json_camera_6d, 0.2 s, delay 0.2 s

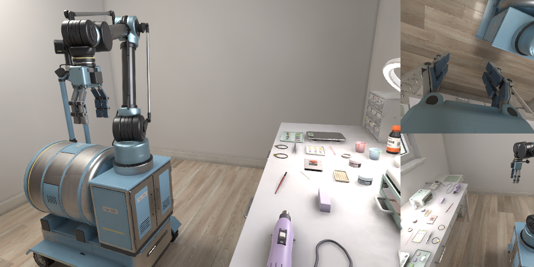R -352 -56 806, 3 96 27, 31 -26 91, 88. Camera 390, -4 -96 -27
{"arm": {"position": [-0.352, -0.056, 0.806], "rotation": [-0.952, -0.053, 0.302, 0.306, -0.264, 0.915], "gripper": 0.088}}

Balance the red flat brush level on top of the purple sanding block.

{"arm": {"position": [-0.240, -0.046, 0.803], "rotation": [-0.997, 0.014, 0.074, 0.068, -0.270, 0.960], "gripper": 0.056}}
